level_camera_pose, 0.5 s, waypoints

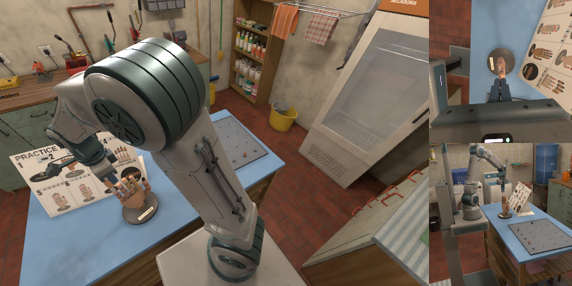R -343 505 298, 0 100 1, -72 -1 69, 2. Base. Camera 776, 0 74 68, 100 0 0
R414626325500600501428499569002 B500500500

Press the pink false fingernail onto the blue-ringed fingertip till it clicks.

R414632325500600501428500569000
